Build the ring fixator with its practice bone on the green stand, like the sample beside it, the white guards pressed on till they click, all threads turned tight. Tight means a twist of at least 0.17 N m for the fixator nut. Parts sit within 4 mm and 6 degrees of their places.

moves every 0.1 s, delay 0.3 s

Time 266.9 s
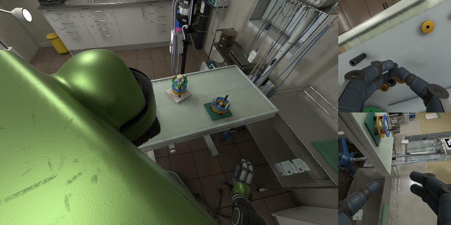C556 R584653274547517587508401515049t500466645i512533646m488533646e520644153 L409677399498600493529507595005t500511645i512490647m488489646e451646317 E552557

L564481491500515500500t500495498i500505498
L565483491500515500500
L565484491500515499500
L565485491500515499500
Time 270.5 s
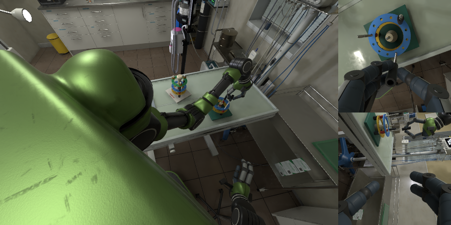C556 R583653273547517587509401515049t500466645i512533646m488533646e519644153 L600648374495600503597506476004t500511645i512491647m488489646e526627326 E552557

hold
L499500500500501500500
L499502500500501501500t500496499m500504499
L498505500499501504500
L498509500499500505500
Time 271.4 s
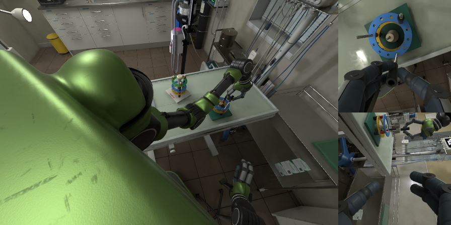C556 R583653274547517587508401515049t500466645i512533646m488533646e519644153 L600651374491600502596509475004t500512645i512491646m488490646e526627326 E552557

L499539499
L499543499
L499539499
L499526499
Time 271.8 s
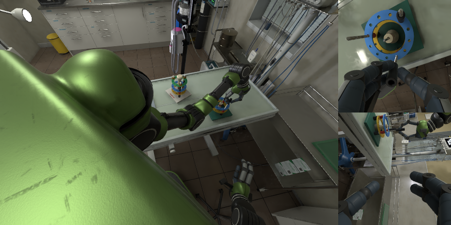C556 R583653274547517587508401515049t500466645i512533646m488533646e519644153 L600658374490600502596510475004t500512645i512491646m488490646e526628325 E552557

L499514499
hold
hold
Lt500497499i500503499m500502499
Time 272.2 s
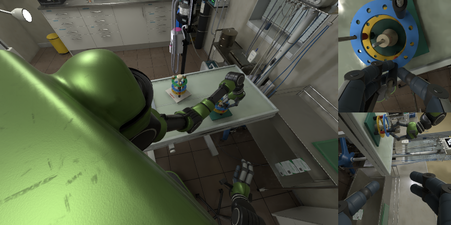C556 R583653273547517587509401515049t500466645i512533646m488533646e519644153 L600672374490599502596510475004t500512645i512491646m488490646e523631323 E552557

hold
Lt500499500i500501500m500501500
L499499500t500499500i500501500m500501500
Lt500502500i500499500m500499500
Lt500503500i500497500m500497500
Lt500504500i500496500m500496500
Lt500505500i500494500m500494500
Lm500496500
Lt500502500
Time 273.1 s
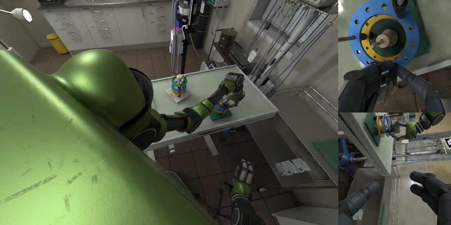C556 R583653274547517587509401515049t500466645i512533646m488533646e519644153 L600672374490600502596510475009t500514646i512489647m488488646e523631323 E552557

hold
hold
hold
hold
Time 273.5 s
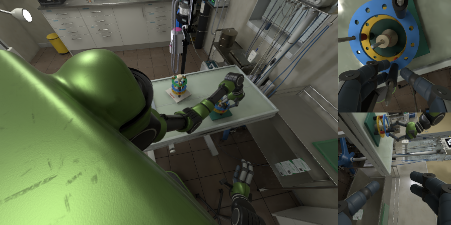C556 R583653274547517587508401515049t500466645i512533646m488533646e519644153 L600672374490600502596510475017t500518646i512484647m488484646e523631323 E552557

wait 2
L499491499
L499476499
L499458499
L499443499
L493439499500499500500
L483442500500496500500
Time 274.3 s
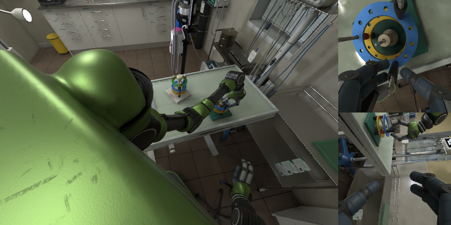C556 R583653273547517587508401515049t500466645i512533646m488533646e519644153 L600665374491600502596510475018t500518646i512483647m488483646e524630323 E552557

L466456500500492500500
L449473500500488500500
L436488500499485500500
L430497500499484500500
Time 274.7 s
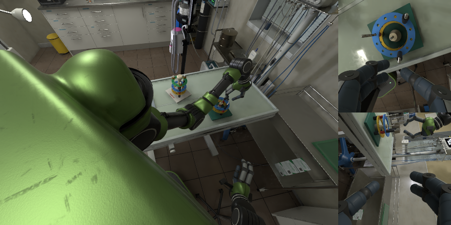C556 R583653274547517587509401515049t500466645i512533646m488533646e519644153 L597647374491600503597509478018t500518646i512483647m488483646e525627326 E552557

L429501501499484500500
L429503501500484501500
L430504500500484501500
L430505500500484501500
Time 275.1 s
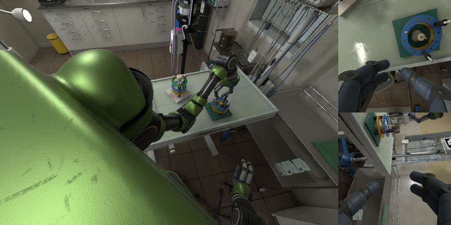C556 R583653273547517587508401515049t500466645i512533646m488533646e519644153 L575642374492600501600508495018t500518646i512483647m488483646e516635325 E552557

L430506500500484501500
L430506500500484501500
L430506500500483500500
L430507500500484500500
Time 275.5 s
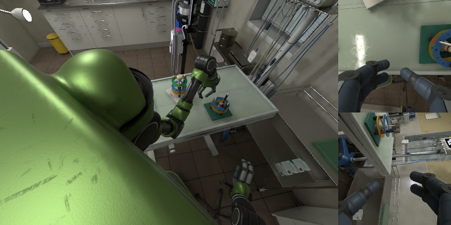C556 R584653274547517587508401515049t500466645i512533646m488533646e519644153 L548644375492600499598508517018t500518646i512483647m488483646e499645320 E552557

L430508500500484500500
L431508500500484501500
L431508500500484501500
L431509500500484501500
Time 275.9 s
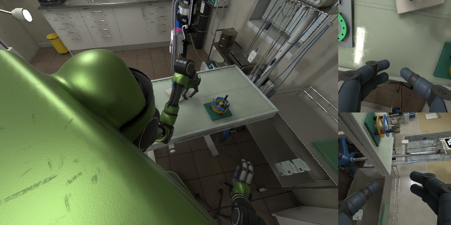C556 R584653274547517587508401515049t500466645i512533646m488533646e520644153 L527646376493600497594508534018t500518646i512483647m488483646e490649315 E552557

L431509500500484500500
L431510500500484500500
L431510499500484501500
L431511499500484501500
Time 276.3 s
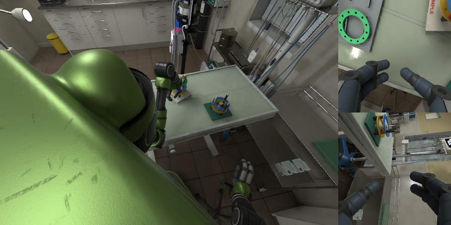C556 R584653274547517587508401515049t500466645i512533646m488533646e520644153 L499650376494600496584508554018t500518646i512483647m488483646e478653308 E552557

L432511500500484501500
L432512501500484501500
L432513501500484501500
L432514500501484501500
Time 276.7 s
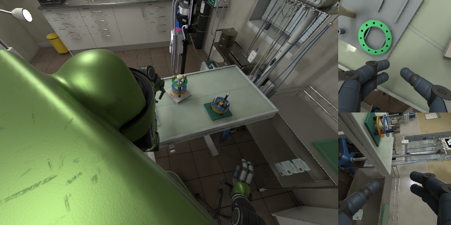C556 R584653274547517587508401515049t500466645i512533646m488533646e520644153 L475654377495600494572508569018t500518646i512483647m488483646e472654304 E552557

L432515500501484500500
L432516500501484501500
L433517500500484501500
L433518500500484501500
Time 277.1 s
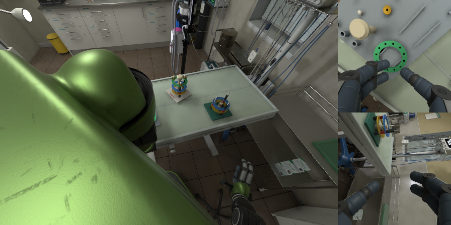C556 R584653274547517587508401515049t500466645i512533646m488533646e520644153 L451659377496600494557507582018t500518646i512483647m488483646e467654302 E552557

L434519500500484501500
L434521500501484501500
L437525501501485501500
L441529501501485501500
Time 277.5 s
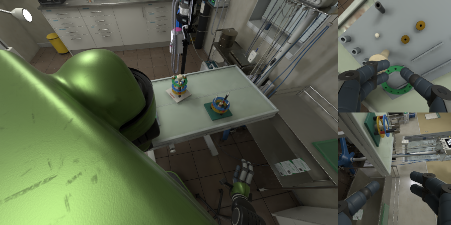C556 R584653274547517587508401515049t500466645i512533646m488533646e520644153 L427665378498600493540507591018t500518646i512483647m488483646e461653303 E552557

L452531500500487501500
L467530500500489501500
L482523500500493501500
L493513500501496501500
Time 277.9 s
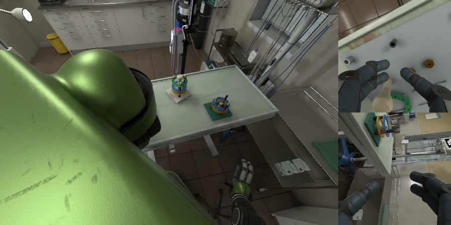C556 R584653274547517587508401515049t500466645i512533646m488533646e520644153 L407675378499600493522507597018t500518646i512483647m488483646e455651305 E552557

hold
hold
hold
L502504500
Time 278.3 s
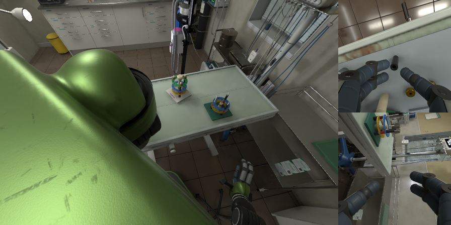C556 R584653274547517587508401515049t500466645i512533646m488533646e520644153 L402681378499600493516507599018t500518646i512483647m488483646e455651304 E552557

L502510500
L502518500
L502522500
L501522500500499500500
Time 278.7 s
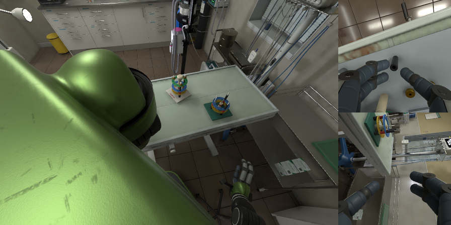C556 R584653274547517587508401515049t500466645i512533646m488533646e520644153 L402683379499600493516507599018t500518646i512483647m488483646e455652304 E552557

L501519499
L500512499
hold
hold
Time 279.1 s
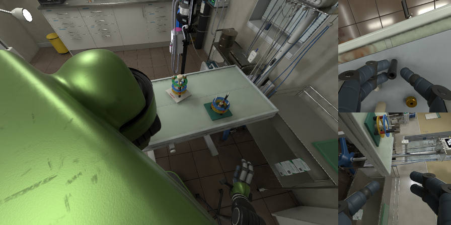C556 R584653274547517587508401515049t500466645i512533646m488533646e520644153 L402690379499600493515507599018t500518646i512483647m488483646e456652303 E552557

Lt500496500i500505500m500504500
Lt500495500i500506500
Lt500495500m500504500
Lt500495500i500506500m500505500
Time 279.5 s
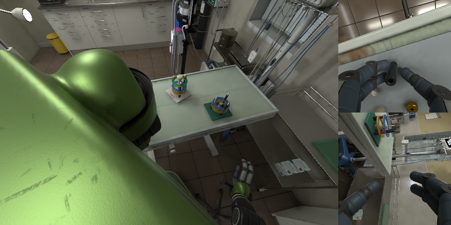C556 R584653274547517587508401515049t500466645i512533646m488533646e520644153 L402692379499600493515507599017t500517646i512484647m488484646e457652302 E552557

Lt500495500i500506500m500505500
Lt500499500i500501500
Lt500498499i500502499m500501500
Lt500495498i500505498m500502499
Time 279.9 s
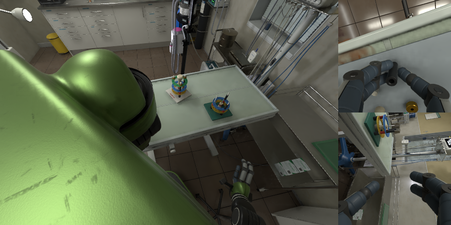C556 R584653274547517587508401515049t500466645i512533646m488533646e520644153 L402692379499600493515507599006t500512646i512490648m488489647e457652302 E552557

L501498500t500493497i500507497m500503498
L501489500m500504498
L501478499
L500468499
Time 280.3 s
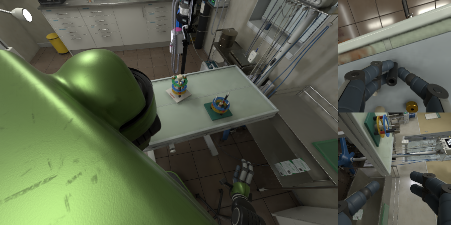C556 R584653274547517587508401515049t500466645i512533646m488533646e520644153 L402692379499600493515507599005t500512646i512490647m488490647e457652302 E552557

L500466499
L500474499
hold
hold
